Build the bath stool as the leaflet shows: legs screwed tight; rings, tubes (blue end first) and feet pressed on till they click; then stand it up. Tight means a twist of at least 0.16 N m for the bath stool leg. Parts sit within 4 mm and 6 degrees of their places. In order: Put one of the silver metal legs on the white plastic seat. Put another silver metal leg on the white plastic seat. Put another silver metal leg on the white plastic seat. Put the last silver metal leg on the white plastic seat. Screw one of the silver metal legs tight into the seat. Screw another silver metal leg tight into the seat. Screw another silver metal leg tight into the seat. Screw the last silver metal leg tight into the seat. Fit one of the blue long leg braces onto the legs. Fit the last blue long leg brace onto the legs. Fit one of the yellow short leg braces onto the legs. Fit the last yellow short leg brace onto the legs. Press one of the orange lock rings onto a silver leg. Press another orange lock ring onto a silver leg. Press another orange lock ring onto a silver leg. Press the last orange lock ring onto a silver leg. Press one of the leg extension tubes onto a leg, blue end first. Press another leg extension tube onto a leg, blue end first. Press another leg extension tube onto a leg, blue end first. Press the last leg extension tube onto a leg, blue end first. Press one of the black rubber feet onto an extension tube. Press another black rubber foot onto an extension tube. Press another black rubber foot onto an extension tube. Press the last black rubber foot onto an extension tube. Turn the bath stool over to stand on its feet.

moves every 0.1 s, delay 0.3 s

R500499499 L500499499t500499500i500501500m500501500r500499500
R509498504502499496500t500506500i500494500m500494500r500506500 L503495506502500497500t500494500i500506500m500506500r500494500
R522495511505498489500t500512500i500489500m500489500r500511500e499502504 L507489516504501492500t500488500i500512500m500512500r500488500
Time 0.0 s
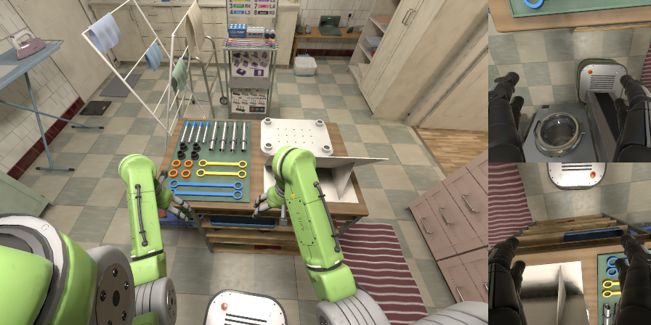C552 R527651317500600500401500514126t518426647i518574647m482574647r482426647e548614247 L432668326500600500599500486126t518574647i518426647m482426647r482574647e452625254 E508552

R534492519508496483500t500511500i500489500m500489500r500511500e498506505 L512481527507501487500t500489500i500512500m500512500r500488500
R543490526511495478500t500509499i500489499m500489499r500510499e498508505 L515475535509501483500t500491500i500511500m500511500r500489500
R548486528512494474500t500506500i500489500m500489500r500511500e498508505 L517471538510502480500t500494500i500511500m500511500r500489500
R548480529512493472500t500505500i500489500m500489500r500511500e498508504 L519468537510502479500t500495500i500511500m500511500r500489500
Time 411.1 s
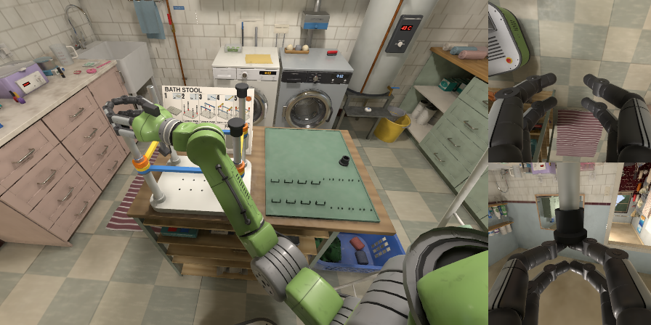C546 R423564358409490541459500409000t518490645i518505643m482508645r482491644e519618286 L350663229500600500400500502034t518525646i518475646m482475647r482525647e425616231 E487546

R497518501i500517504
R496507501i500518504
R496493502t501496500i500520504m500501500r500498500
R499479503499501498500t501490500i500525503m500507500r500493500
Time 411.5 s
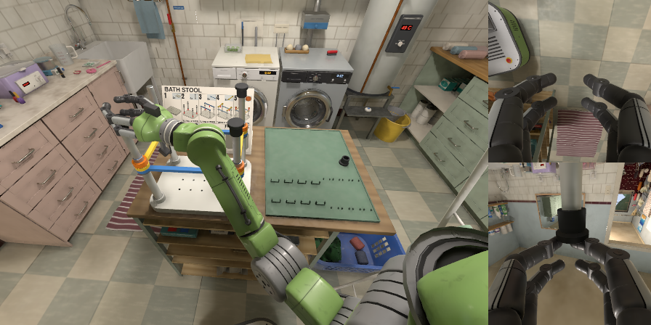C546 R423564358410490541458500409009t518484647i518509645m482515646r482485647e519618285 L350663229500600500400500503034t518525646i518475646m482475647r482525647e425616231 E487546

R505467506499502500500t501486499i500522499m500513500r500487500
R516465517495505500500t500490499i500507498m500513500r500487500
R528467530491509500500t500495499i500498498e500471515 Le500501500
R535476539488512501500t499500500i500493499
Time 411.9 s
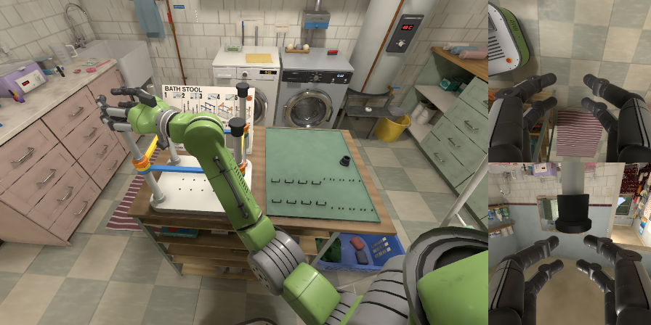C546 R424559359410493542458499409036t519477647i518530649m482518646r482482647e518614287 L350663228500600500400500503034t518525646i518475646m482475647r482525647e426616230 E487546

R537485544487513502500
R537492546486512504500
R538495546486512506500
R541499545485513507500
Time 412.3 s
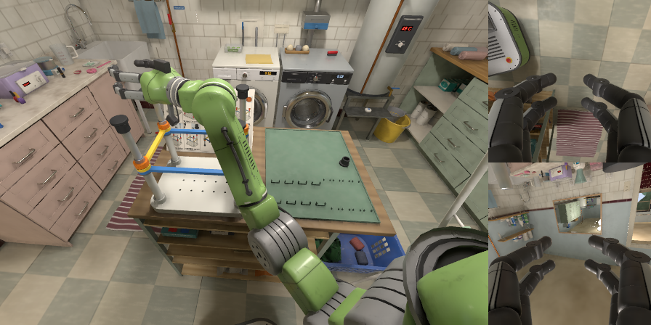C546 R435548374416499555446486417045t519470647i518532647m482529646r482471647e517604294 L350664229500600500400500502034t518525646i518475646m482475647r482525647e426617230 E487546

R542500542485514508500
R544501540485514509500
R545504539485514511500
R547506536485515512500
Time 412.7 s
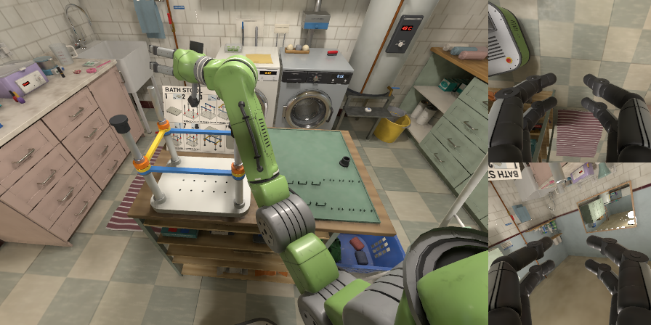C546 R452547394427506568435464433043t518471647i518530647m482529646r482470647e522597301 L350664228500600500400500503034t518525646i518475646m482475647r482525647e426617230 E487546

R550507532485515513500
R553509528486516514500
R554511523487516515500
R555515519487516516500
